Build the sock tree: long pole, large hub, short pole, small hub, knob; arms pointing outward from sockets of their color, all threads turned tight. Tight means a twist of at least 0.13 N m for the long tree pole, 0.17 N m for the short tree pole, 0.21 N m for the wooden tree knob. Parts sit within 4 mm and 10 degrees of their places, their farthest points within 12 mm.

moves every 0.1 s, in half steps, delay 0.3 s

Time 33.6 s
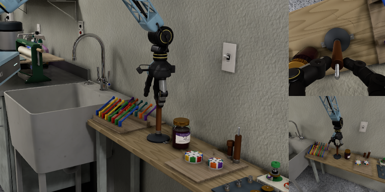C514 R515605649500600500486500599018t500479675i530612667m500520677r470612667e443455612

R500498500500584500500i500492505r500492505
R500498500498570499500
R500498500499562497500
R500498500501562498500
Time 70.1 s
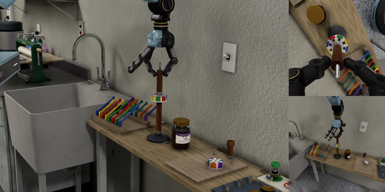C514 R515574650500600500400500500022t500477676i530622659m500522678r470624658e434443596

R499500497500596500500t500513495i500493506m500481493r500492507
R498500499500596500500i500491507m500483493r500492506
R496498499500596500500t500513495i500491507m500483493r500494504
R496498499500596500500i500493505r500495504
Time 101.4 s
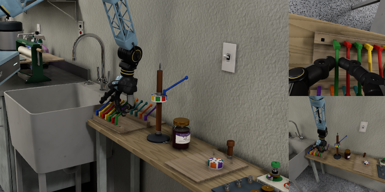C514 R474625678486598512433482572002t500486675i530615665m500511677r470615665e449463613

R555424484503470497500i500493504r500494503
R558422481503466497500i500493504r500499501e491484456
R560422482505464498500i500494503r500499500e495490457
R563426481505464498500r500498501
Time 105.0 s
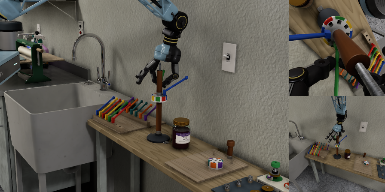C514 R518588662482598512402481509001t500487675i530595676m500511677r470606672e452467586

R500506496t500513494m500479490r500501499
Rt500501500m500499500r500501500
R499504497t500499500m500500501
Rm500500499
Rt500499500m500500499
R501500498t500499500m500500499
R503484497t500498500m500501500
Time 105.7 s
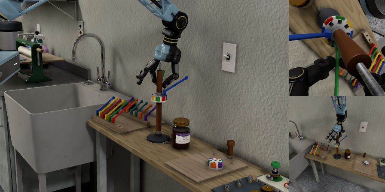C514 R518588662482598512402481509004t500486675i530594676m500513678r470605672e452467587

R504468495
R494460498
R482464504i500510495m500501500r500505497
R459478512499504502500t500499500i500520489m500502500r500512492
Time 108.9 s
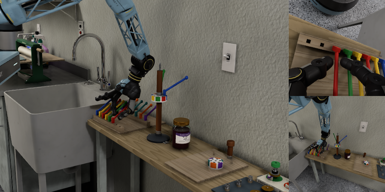C514 R469630684459591504429465561012t500481676i530622660m500517678r470625657e459482614

Rt500505500m500495500
Rt500501500m500499500
Rt500509496i500502498m500485493r500497503
Rt500518491i500498501m500471484r500493506
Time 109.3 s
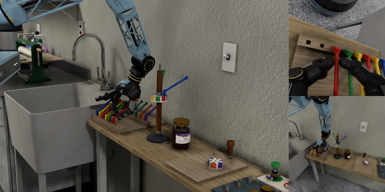C514 R469631683458591504429465561007t500484676i530621660m500513678r470625657e459483614

Rt500525487i500495504m500462477
Ri500493505r500492506
Ri500495504r500492506
Ri500497502r500492506
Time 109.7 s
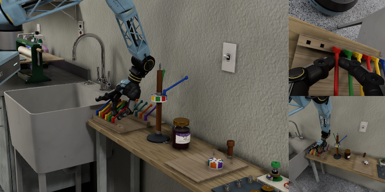C514 R469631683458591504429465561003t500486675i530619662m500511678r470623659e459483614

Ri500499500r500492505
Ri500506496r500508494
Ri500506496r500514489
Ri500506496
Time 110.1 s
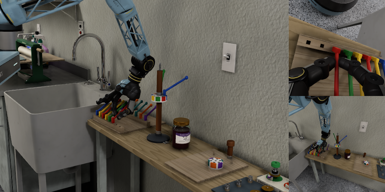C514 R469631683458591504429464561001t500486675i530609670m500511677r470613666e459483614

Ri500506496r500509492
Ri500506496r500504496
hold
Ri500505496
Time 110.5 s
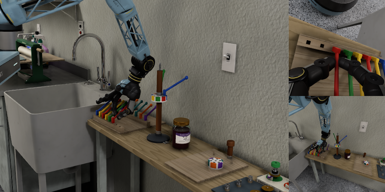C514 R469631683458591504429464561001t500486675i530611668m500511677r470622659e459483614

hold
hold
hold
R500482500
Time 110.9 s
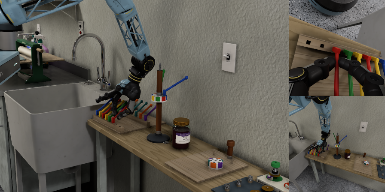C514 R469631683458591504429464561001t500486675i530616664m500511677r470626655e459483614

R503462499
R506452496
R512448490
R522434476
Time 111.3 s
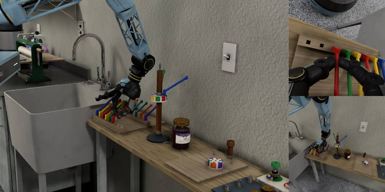C514 R469629683458591504429464561001t500486675i530618663m500511677r470626655e459482613

R530420460500502500500
R530414443500512500500
R531416435500526500500
R532418431503544499500
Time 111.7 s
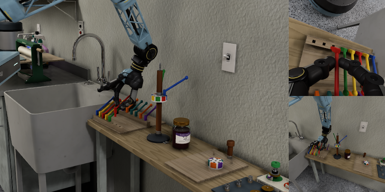C514 R472616680458591504429465561001t500486675i530618663m500511677r470626655e455474609

R534420427503558497500
R538424422501568496500
R542430422501574496500
R550436425502576494500
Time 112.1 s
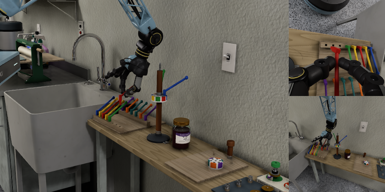C514 R479598666462591515446465576001t500486675i530618663m500511677r470626655e448460595

R555440427500578494500
R565448430500578494500
R575458436500576496500
R586474447498572495500
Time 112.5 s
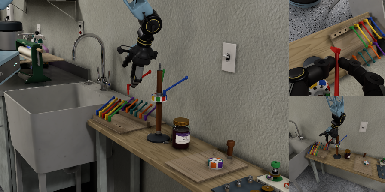C514 R490583650480592532493466594001t500486675i530618663m500511677r470626655e434444581

R593492462498566495500
R588514486498554495500
R578530502497540497500
R556534510497522497500
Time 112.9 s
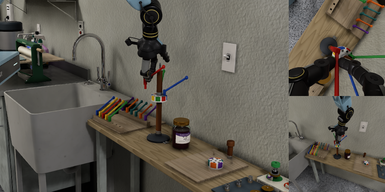C514 R507575637503593536543466583001t500486675i530618663m500511677r470626655e425436578

R531528514497508497500
R512516509
hold
R499502502
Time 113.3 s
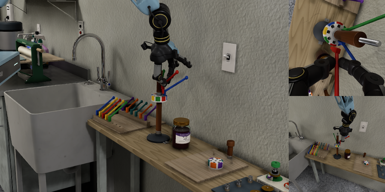C514 R522581637513593533563467570001t500486675i530618663m500511677r470626655e431440584

R499500502
hold
hold
R493502508503502499500
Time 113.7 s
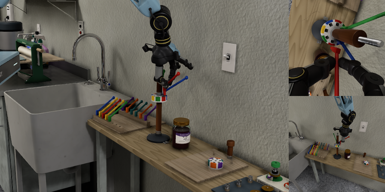C514 R523582638513594533563467570001t500486675i530618663m500511677r470626655e432441586

R488506515503504499500
R489508513
R493508508
R497510503
R500512500
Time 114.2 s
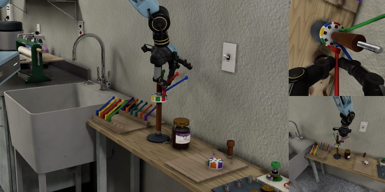C514 R522583639514593533563465569001t500486675i530618663m500511677r470626655e432441586

R500514500
R500514500
R498510499
hold
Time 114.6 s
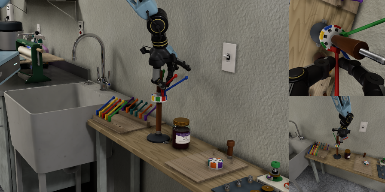C514 R521585640515593533564465569001t500487675i530618663m500511677r470626655e433442586

hold
hold
R497514503499500497500i500508493
R496522505495500496500
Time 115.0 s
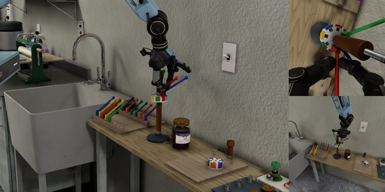C514 R521586640515593533564465569001t500487675i530618663m500511677r470626655e434442586

R496522505494502493500
R499514504494502493500
R497510503
hold
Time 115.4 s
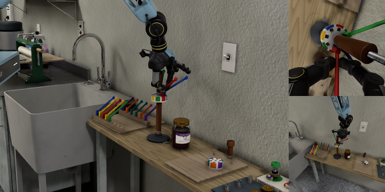C514 R521588640516593532563465569001t500487675i530624658m500511677r470626655e434443587

hold
hold
hold
R496508505
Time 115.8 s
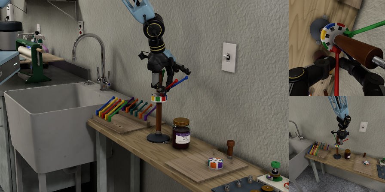C514 R521589640519594530563465569001t500487674i530626656m500511677r470626655e433442589

R496510505
R497514503
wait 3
R498510506501498503500t500512495m500480491
R499508504502498505500t500501500m500499500
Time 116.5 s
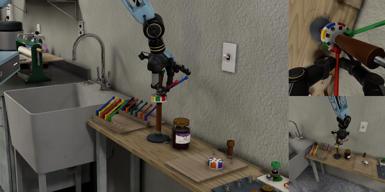C514 R521590640520593530563465569001t500487674i530626656m500511677r470626655e434442589

R499508504502498505500t500499500m500500501
R499508504502498505500m500499500
Rt500499500m500499500
R499500502503500503500t500499500m500500499
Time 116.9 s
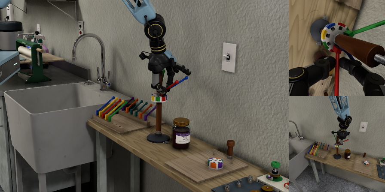C514 R521590640518593531563465569003t500487675i530626656m500513678r470626655e434443588

Rt500498500m500501499
R499496497501500503500t500498500
R498484495m500501499
R493466489502500501500
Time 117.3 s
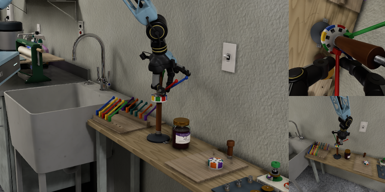C514 R521590640515593533564466569006t500485675i530626656m500514678r470626655e435444587

R484450481t500501500
R474444478t500499500i500499500m500501500r500499501
R456448488500498500500t500498501i500499501m500502501
R438460500500494500500
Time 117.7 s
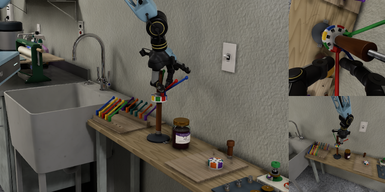C514 R520586639514593534564465569008t500484675i530626656m500515677r470626655e433442585

R425478517501478503500t500498501r500499501e462470492
R419496534503458503500
R424516549503444503500
R428532561505434504500t500499500
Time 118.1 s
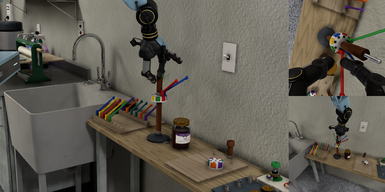C514 R509576637514593534561465571011t500482675i530626656m500516678r470625656e423433583

R438542569504428506500
R447550572504424508500
R454556577504420508500
R460562577504420508500
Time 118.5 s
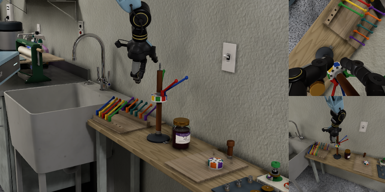C514 R492579648496592539527464589012t500482676i530625657m500517678r470625657e423434579

R465566577502422507500
R468568575500426506500
R470570574500432506500
R471574572500438504500
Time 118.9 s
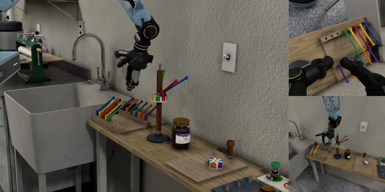C514 R482591664470590531474462589012t500481676i530625657m500517678r470625657e439449583

R471578566499448504500
R471578560497462501500
R473574550500480500500
R474564535
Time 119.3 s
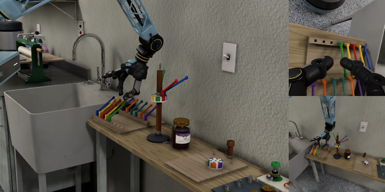C514 R475607679456589512436459565012t500481676i530625657m500517678r470625657e453468598

R482542521
R489524513
hold
hold
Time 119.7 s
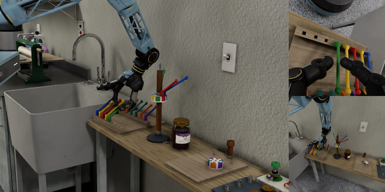C514 R470622689454588505429459557012t500481676i530625657m500517678r470625657e459482611

hold
R498500499
R498502499
R493512502498498499500
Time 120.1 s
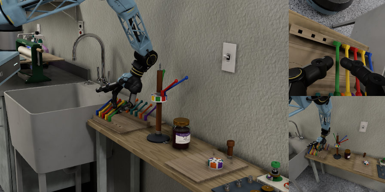C514 R469624690454589506429459557012t500481676i530625657m500517678r470625657e459484613

R486520503
R483526504
R489526502
R494516500
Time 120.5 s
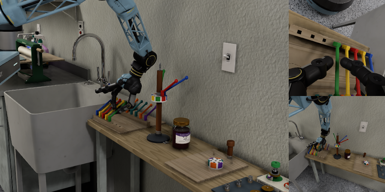C514 R468626690454589505428460557012t500481676i530625657m500517678r470625657e459484613

hold
R498500499
hold
Rt500501500m500499500
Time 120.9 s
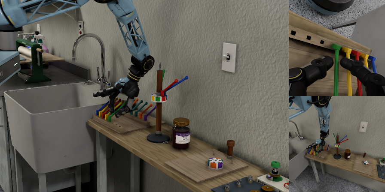C514 R466630690454589505428460557012t500481676i530625657m500517678r470625657e460486615

R501502498t500504500m500496500
R499502497
Rt500504500m500496500
Rt500504500m500495500
Rt500503499i500499501m500494498r500499501
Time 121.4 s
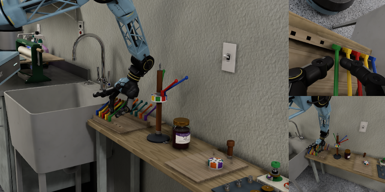C514 R466630690454589505428460557009t500483676i530625657m500515678r470625657e460486615

R500498500t500510495i500496503m500483492r500494505
R500484500t500517491i500492506m500473485r500493506
R501468498t500519491i500492507m500471484r500492506
R504456495500504500500t500519491i500492506m500471484r500492506
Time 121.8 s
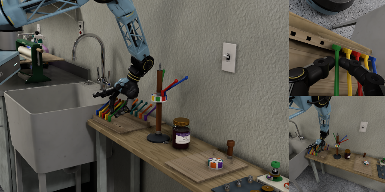C514 R466630690454589505428460557005t500485676i530625657m500513678r470624657e460486615

R510452491502512501500i500492506r500492506
R520440482503526499500i500491506r500492505
R528424470503540499500r500492505e474430445
R532414461503554499500i500501499r500492505
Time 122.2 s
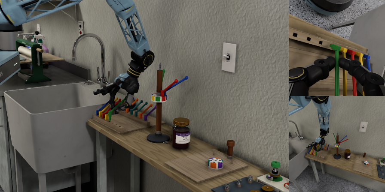C514 R466623690455589506429460558002t500486675i530615665m500511677r470615664e459482613

R535412458501564498500r500492505
R538412455501570496500r500492505
R539412453501574496500r500491504
R539416448501578496500
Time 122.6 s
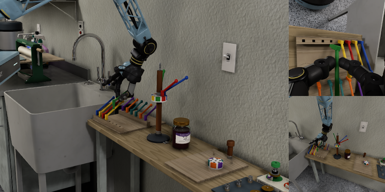C514 R472607683461589521452460578002t500486675i530603673m500511677r470606670e453468602

R540420444501580496500r500495502
R541424441501582496500
R544428440500582496500
R545436436499582497500
